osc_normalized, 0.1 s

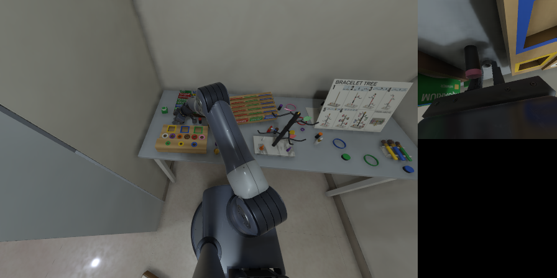R 624 376 19, 12 63 -77, -98 19 -1, 22. Base. Camera 11 154 742, 54 -1 -84, -1 -100 0

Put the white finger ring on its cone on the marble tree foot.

[0.000, 0.000, 0.072, 0.000, 0.000, 0.000, 0.71, 0.000, 0.000, 0.000]
